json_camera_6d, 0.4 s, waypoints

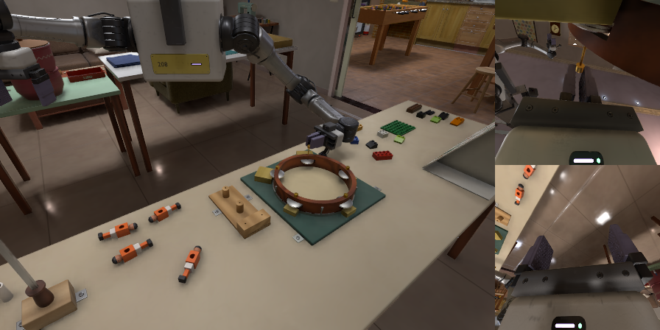R -505 -151 605, 0 82 58, -100 0 1, 94. L 220 -80 913, -85 29 -43, 52 49 -69, 10. Base. Camera 574, 0 -82 -58
{"right": {"position": [-0.505, -0.151, 0.605], "rotation": [-0.009, 0.576, -0.817, -1.000, -0.002, 0.010], "gripper": 0.094}, "left": {"position": [0.220, -0.080, 0.913], "rotation": [-0.010, 0.818, 0.575, 0.523, 0.494, -0.694], "gripper": 0.010}, "base": [0.000, 0.000, 0.000]}

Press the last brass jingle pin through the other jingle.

{"right": {"position": [-0.505, -0.151, 0.605], "rotation": [-0.009, 0.576, -0.817, -1.000, -0.002, 0.010], "gripper": 0.094}, "left": {"position": [0.219, -0.064, 0.925], "rotation": [-0.015, 0.826, 0.564, 0.521, 0.488, -0.700], "gripper": 0.000}, "base": [0.000, 0.000, 0.000]}
